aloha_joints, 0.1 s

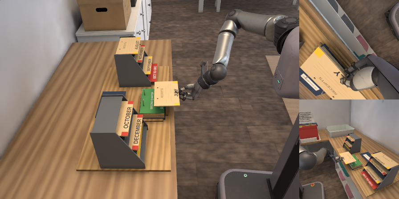R joints 80 60 64 131 10 63 95, 472 -133 859, 99 9 -11, -11 -1 -99, 0, tips 12 33 104, 19 44 105, 3 44 104, -9 36 46. Torso joints 765. Base. Camera 433 758 1561, 15 -76 -64, -99 -14 -6
[1.394, 1.050, 1.112, 2.289, 0.175, 1.099, 1.663, 0.00, 0.012, 0.033, 0.104, 0.019, 0.044, 0.105, 0.003, 0.044, 0.104, -0.009, 0.036, 0.046, 0.765, 0.000, 0.000, 0.000]

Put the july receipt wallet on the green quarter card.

[1.400, 1.084, 1.103, 2.288, 0.167, 1.070, 1.648, 0.00, 0.014, 0.054, 0.095, 0.017, 0.034, 0.101, 0.004, 0.036, 0.100, -0.009, 0.036, 0.047, 0.765, 0.000, 0.000, 0.000]
